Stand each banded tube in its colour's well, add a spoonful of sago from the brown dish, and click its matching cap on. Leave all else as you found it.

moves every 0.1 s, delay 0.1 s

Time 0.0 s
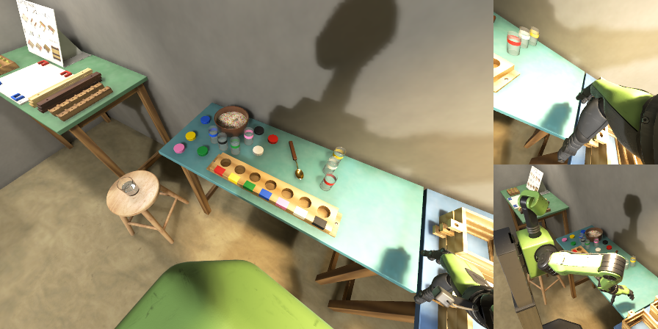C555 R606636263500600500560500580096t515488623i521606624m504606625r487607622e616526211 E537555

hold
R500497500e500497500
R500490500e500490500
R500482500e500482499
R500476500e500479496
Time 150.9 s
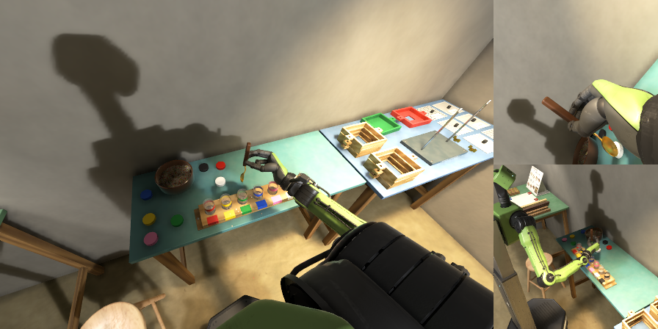C549 R497621362401490510510496599011t515533624i524559625m508558626r490537559e584620274 E470549

R444498512497520489500
R441498516497514488500
R441498518496507488500
R442500518495502488500
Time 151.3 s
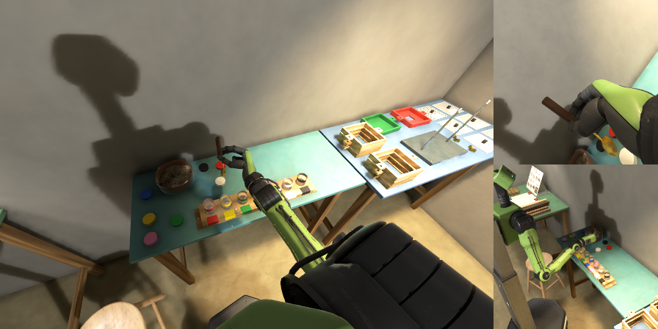C549 R474621368407506537537496593011t515533624i524559625m508558626r490537559e549637268 E470549

R443500518496499489500
R443501518496496489500
R442501518496494488500
R441501518496492488500
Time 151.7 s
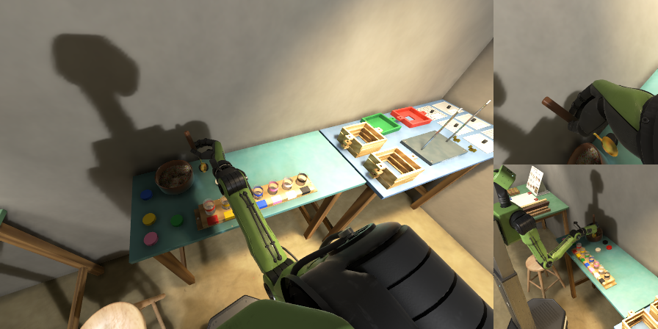C549 R450622376409522536536495593011t515533624i524559625m508558626r490537559e519637275 E470549

R441502517497491489500
R442503516497491489500
R442504515497490489500
R444506514498490489500
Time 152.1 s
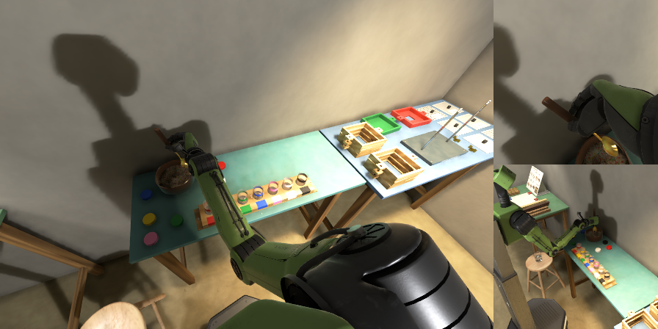C549 R421623383411541521521495598011t515533624i524559625m508558626r490537559e496624290 E470549

R449510513499491490500
R461516511499493492500
R475521508499496495500
R490524504
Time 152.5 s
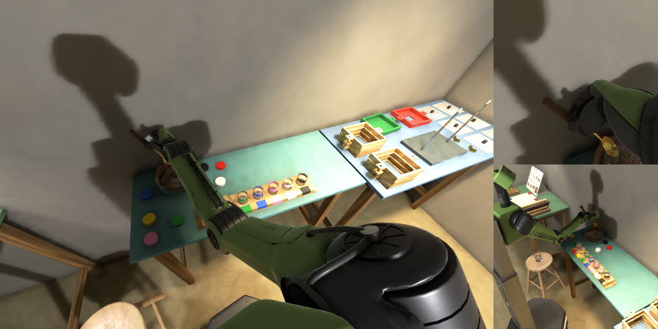C549 R403627386415551510509495599011t515533624i524559625m508558626r490537559e487613299 E470549

R499523502500500499500
R503516502
R502507502
hold
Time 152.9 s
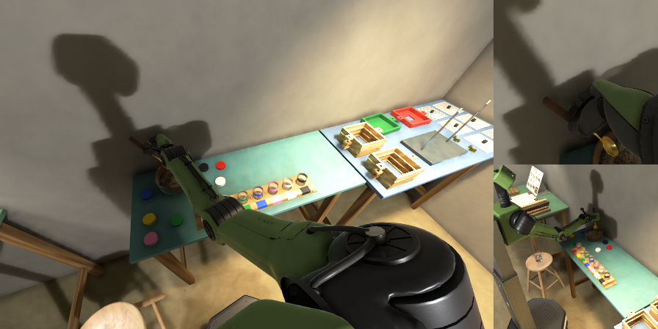C549 R400635387416554509508495600011t515533624i524559625m508558626r490537559e486610302 E470549

hold
hold
hold
R503510501500501501500
R505520501500502501500
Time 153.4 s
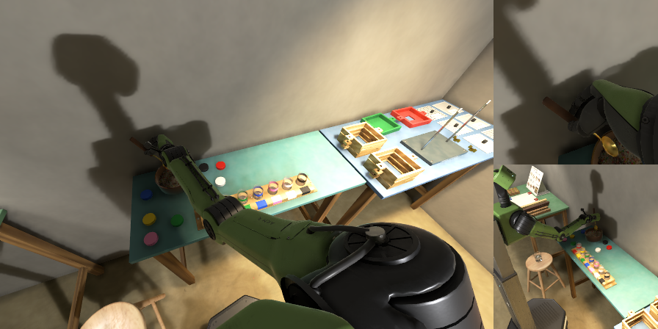C549 R400636388416553510508495600011t515533624i524559625m508558626r490537559e486610302 E470549

R506526501500501499500
R504524501500499496500
R502520501500496490500
R500514500499493486500
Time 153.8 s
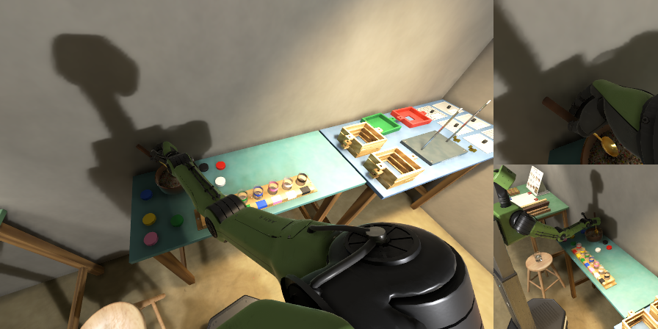C549 R402647388418556510508495600011t515533624i524559625m508558626r490537559e487610303 E470549

R500511498499492483500
R501510496500491483500
R508508497501493486500
R514506499501495490500
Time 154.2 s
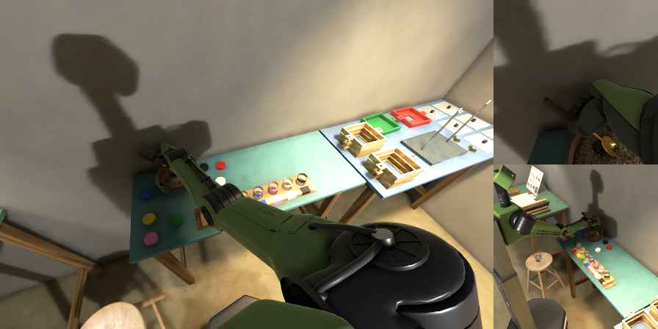C549 R403652387433574500495495600011t515533624i524559625m508558626r490537559e485604308 E470549

R514507498501495490500
R508507496501493490500
R502509492501490488500
R497510488502488487500
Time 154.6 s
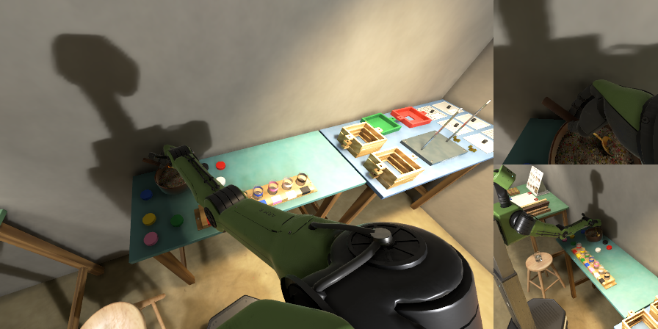C549 R408655386444583496485494599011t515533624i524559625m508558626r490537559e486606308 E470549

R494509486503487488500
R494505487503488490500
R495497492501494496500
R496490497499501501500
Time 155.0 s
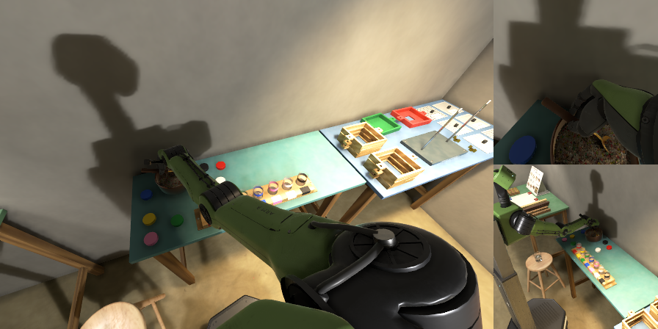C549 R407658380459591491467495594011t515533624i524559625m508558626r490537559e484603308 E470549

R498487501498505505500
R500487504498506506500
R501487505498507507500
R502487506498507507500
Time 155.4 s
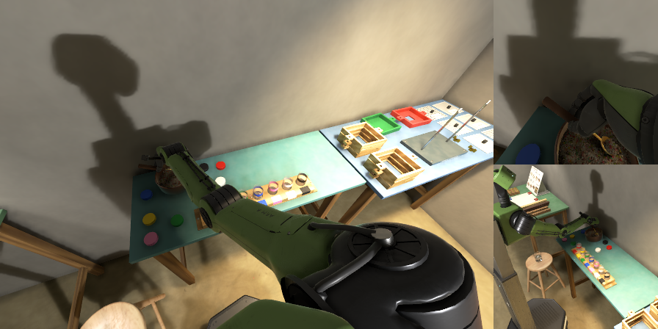C549 R406653381453588492474495596011t515533624i524559625m508558626r490537559e484604307 E470549

R503488506499507508500
R503488505499507507500
R501489503499504505500
R499491500
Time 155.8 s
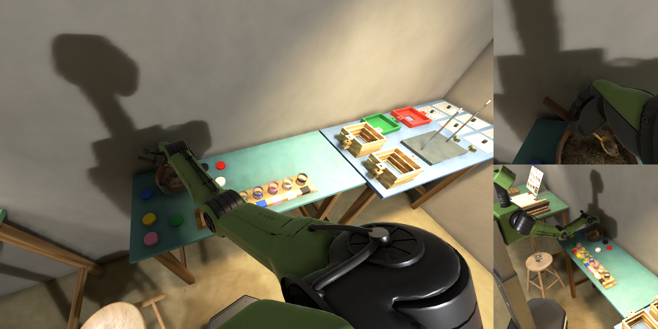C549 R406648383443582495484495599011t515533624i524559625m508558626r490537559e486607305 E470549

R496496496501497498500
R495500492501494494500
R494501490502491491500
R494502488502488490500
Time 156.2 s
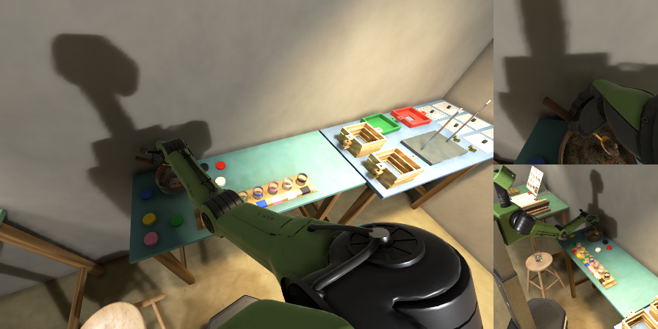C549 R405647381449586492476495597011t515533624i524559625m508558626r490537559e484606305 E470549

R493503485503486489500
R494504483504485489500
R497504482505484489500
R499504481505483489500
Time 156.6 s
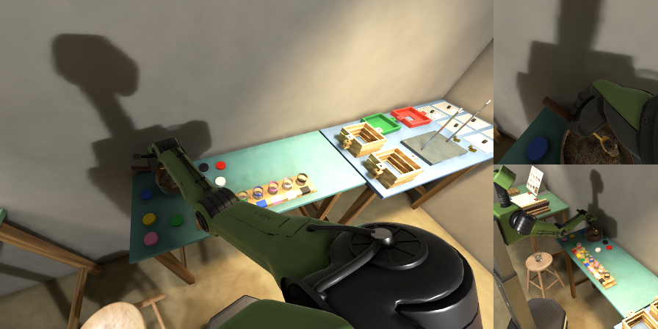C549 R403649375463592489458495591011t515533624i524559625m508558626r490537559e482604305 E470549

R501504481505483489500
R502504482506483490500
R503503484504485491500
R503501487502487492500
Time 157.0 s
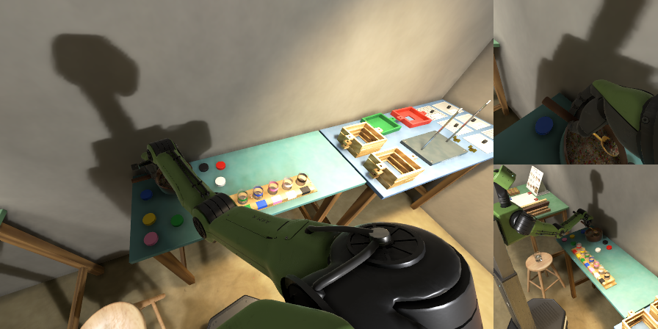C549 R405651367481598490436496577011t515533624i524559625m508558626r490537559e481606302 E470549

R502500492501492494500
hold
R500500499500499499500
hold
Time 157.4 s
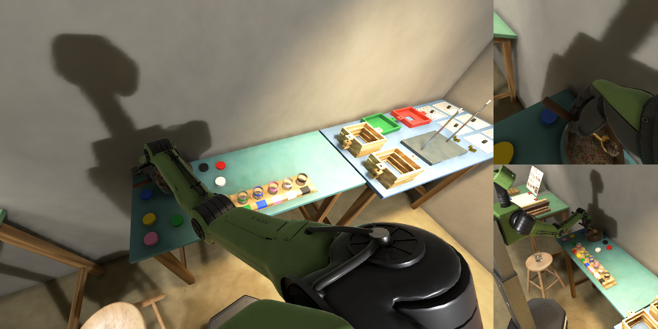C549 R406651365489599489429500570011t515533624i524559625m508558626r490537559e480606301 E470549

hold
hold
hold
hold
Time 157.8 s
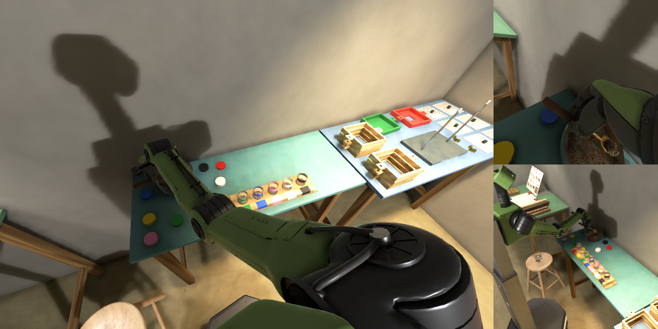C549 R406651364489599489429500570011t515533624i524559625m508558626r490537559e480605301 E470549

R501501497501495497500
R502503493502489493500
R503503490503484490500
R505502489504481489500
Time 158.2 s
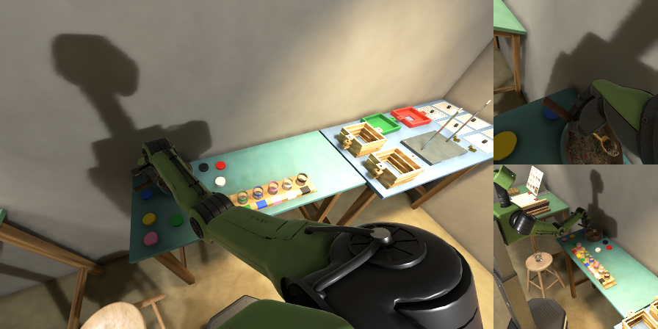C549 R407652362499600491420504560011t515533624i524559625m508558626r490537559e479604301 E470549

R507498490505479489500
R509493492505478490500
R508491494504481491500
R506493496503487494500
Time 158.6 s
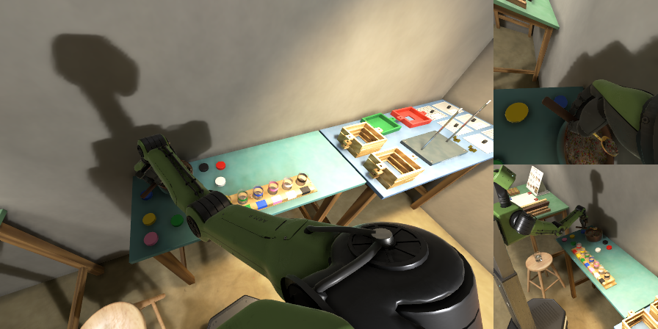C549 R411650359513599499408513537011t515533624i524559625m508558626r490537559e478603301 E470549

R497498501500500500500
R488503506498512506500
R483506511497520511500
R482507514497523514500
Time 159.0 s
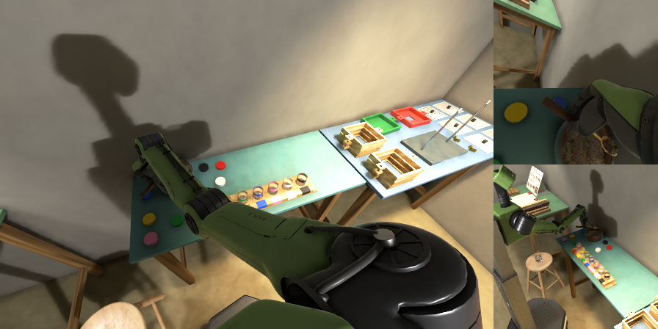C549 R408650360511599498409511541011t515533624i524559625m508558626r490537559e477601302 E470549

R483506516497524515500
R485503518496524515500
R488497521494524514500
R490492523492524513500
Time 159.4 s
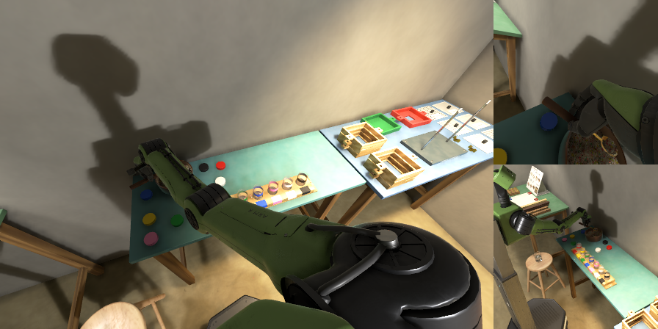C549 R400652367488599492428497569011t515533624i524559625m508558626r490537559e477599304 E470549

R493489524491524514500
R496489524492523515500
R501489524493522516500
R504490523493521517500
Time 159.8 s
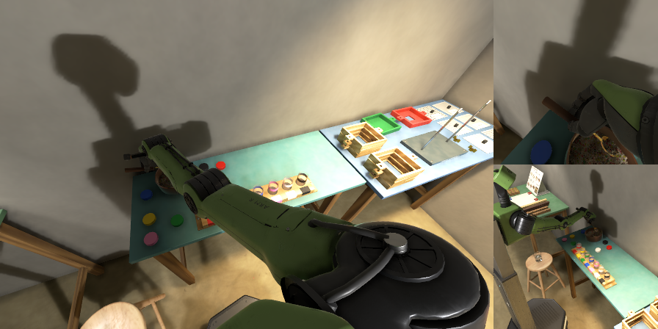C549 R397648377465593488456495590011t515533624i524559625m508558626r490537559e477593310 E470549

R507495519495518516500
R508501514497514513500
R508512509498509508500
R507520504499504503500
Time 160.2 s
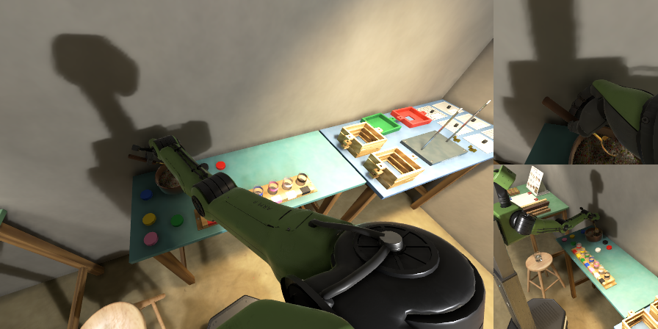C549 R399647384443582494482495598011t515533624i524559625m508558626r490537559e481597310 E470549

R509524500500500498500
R511522498501498495500
R514517495502494492500
R516512492503491489500
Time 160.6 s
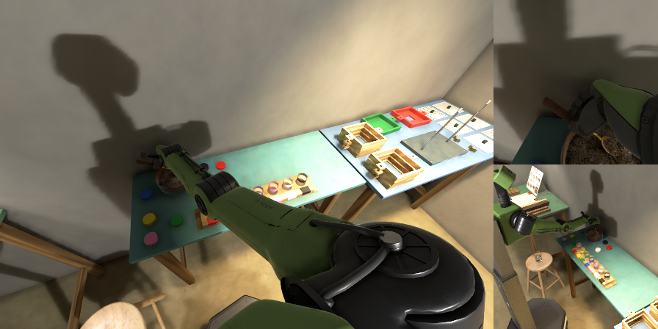C549 R403655384447585493480495598011t515533624i524559625m508558626r490537559e482597311 E470549

R510508490503490489500
R503505489502490491500
R498498492501495496500
R497491498499501502500
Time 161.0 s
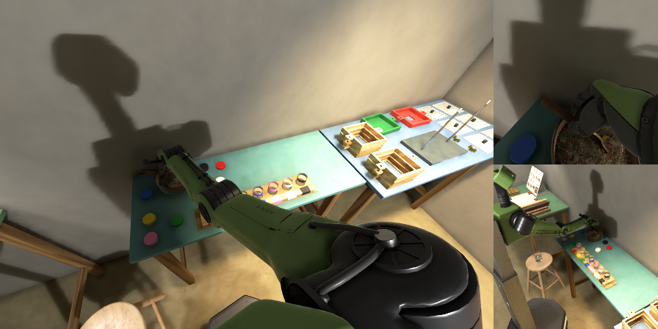C549 R407659380460591490466495594011t515533624i524559625m508558626r490537559e483602309 E470549

R498486502498505505500
R499486504498506506500
R501488505498507507500
R502488506499507507500
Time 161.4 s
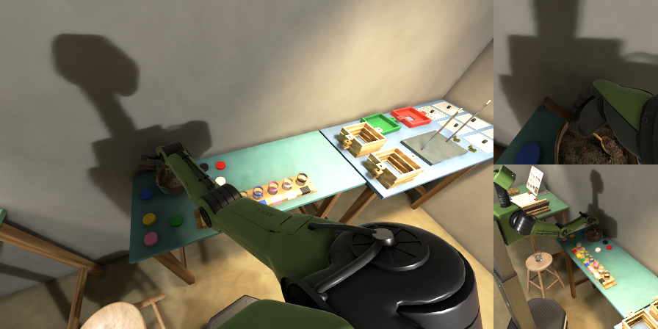C549 R406653381453588491473495596011t515533624i524559625m508558626r490537559e484604307 E470549

R503488506499507507500
R503488505499507507500
R502489503499505506500
R499490500
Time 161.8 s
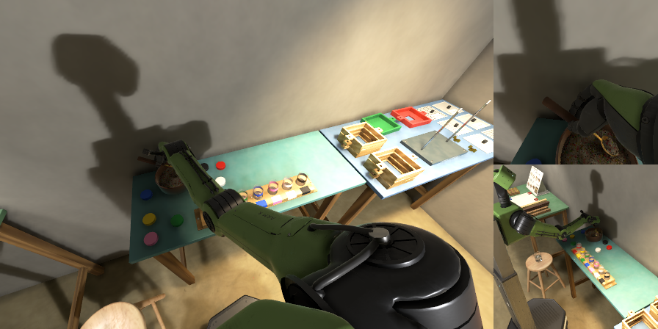C549 R406648383444583495483495598011t515533624i524559625m508558626r490537559e485607305 E470549

R497495496500498498500
R495499493501494494500
R494501491502491492500
R493503489502489491500
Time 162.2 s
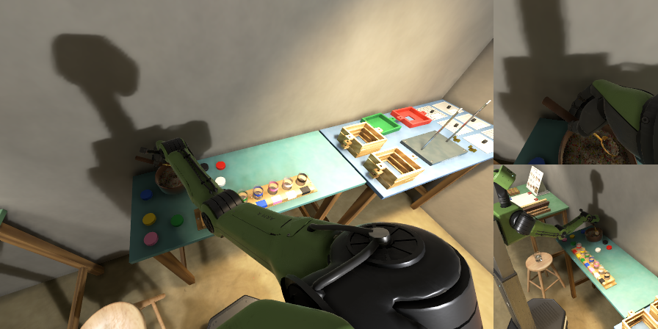C549 R405647381449586492476495597011t515533624i524559625m508558626r490537559e484606305 E470549

R494503486503487490500
R495503484504485489500
R496503482505484489500
R498503482505484489500
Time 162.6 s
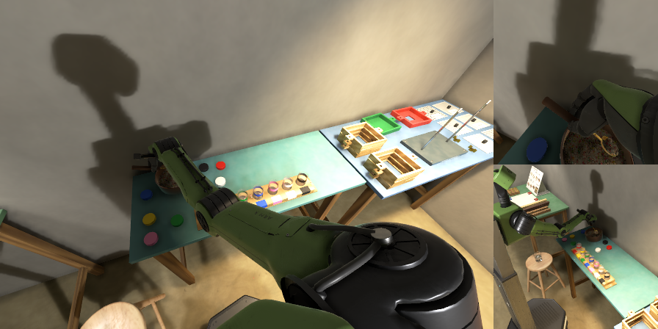C549 R404649374465593489456495590011t515533624i524559625m508558626r490537559e482604304 E470549

R500504481505483489500
R502503482505484490500
R503502484504485491500
R503501487503487492500
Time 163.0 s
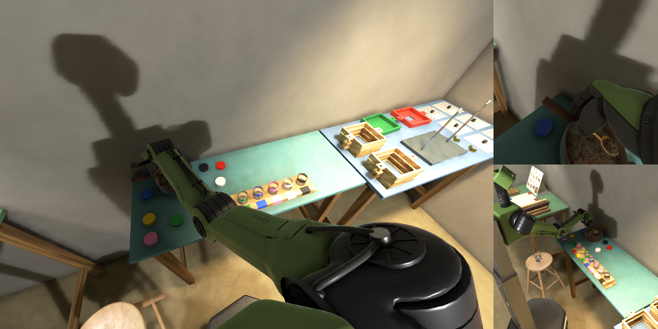C549 R405650368480597489438496578011t515533624i524559625m508558626r490537559e481605302 E470549

R502500492501492495500
R500500496500497498500
hold
hold
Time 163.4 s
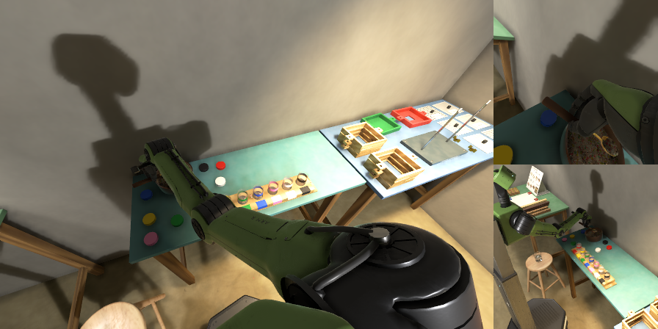C549 R406650365487599489430499572011t515533624i524559625m508558626r490537559e480606301 E470549

hold
hold
hold
R505491501
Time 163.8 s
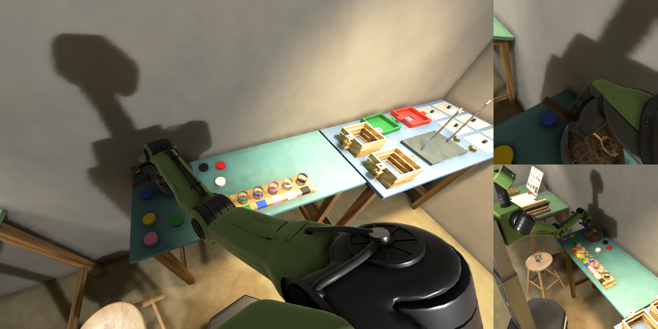C549 R405650365487599489431499572011t515533624i524559625m508558626r490537559e480606301 E470549

R512483502499501499500
R524482503500503499500
R534487504501504499500
R541492505502505499500
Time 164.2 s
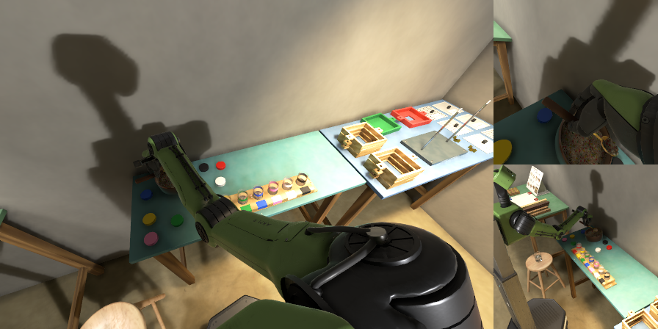C549 R415644366487599490433499574011t515533624i524559625m508558626r490537559e484611299 E470549

R542495506502506499500
R543498508502507499500
R542499509501508498500
R543501510501509498500
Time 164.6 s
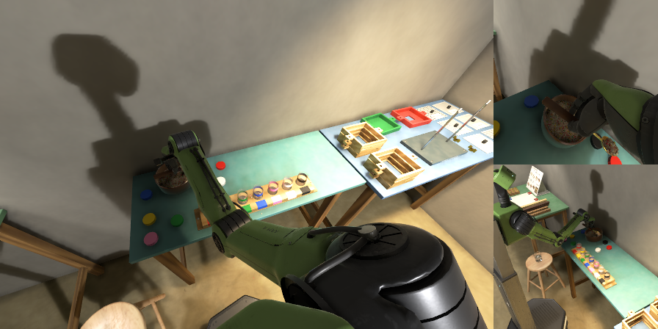C549 R430642369488599494440497580011t515533624i524559625m508558626r490537559e491617297 E470549

R543502512501510499500
R542502512501511499500
R542501512501511498500
R542502513501511498500
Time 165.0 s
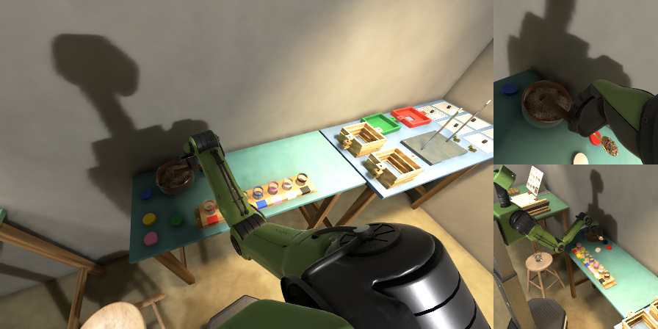C549 R448643373489599497452497588011t515533624i524559625m508558626r490537559e501623297 E470549

R542502514501512498500
R542502514501512498500
R541501515501512498500
R541501515501512498500
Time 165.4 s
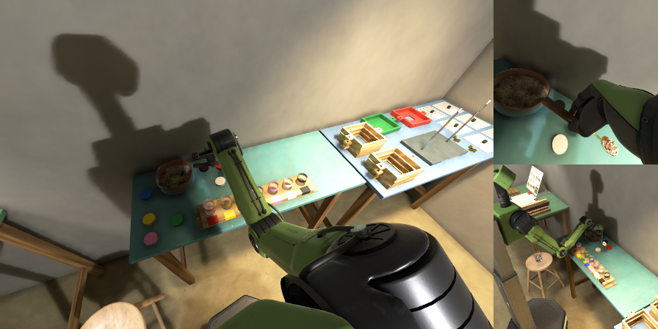C549 R465644379491600500468497595011t515533624i524559625m508558626r490537559e513626299 E470549

R541501515501513498500
R541501515501513499500
R539502515500512499500
R533502513500510498500
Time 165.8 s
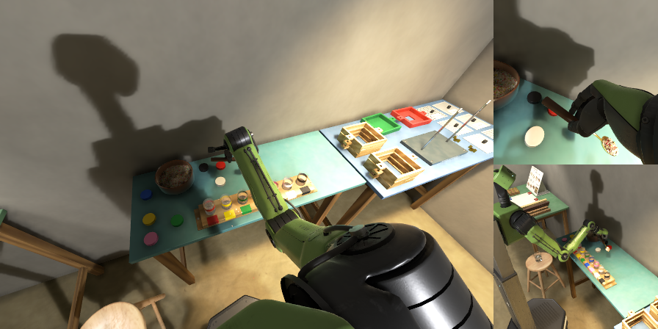C549 R482644386493600503486496599011t515533624i524559625m508558626r490537559e524626302 E470549

R525501509500508499500
R514500505
hold
hold
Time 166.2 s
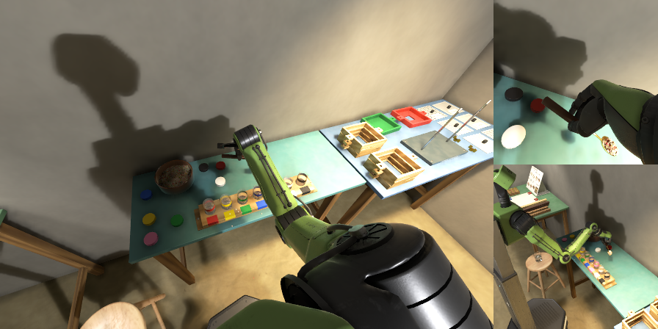C549 R491645389494600504495496600011t515533624i524559625m508558626r490537559e531626304 E470549

R501499500500500500500
hold
hold
B497500501
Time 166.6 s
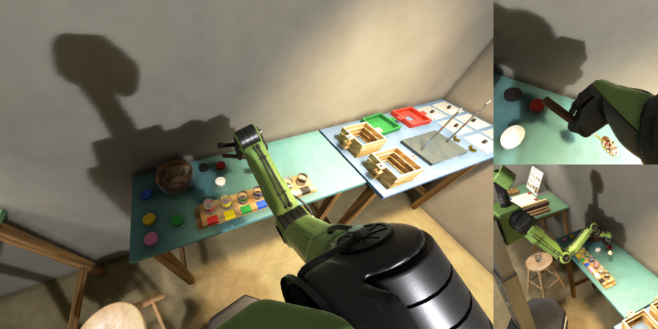C549 R491645389494600504496496600011t515533624i524559625m508558626r490537559e531625304 E470549

B486500505
B470500511
B456499517
B447499521
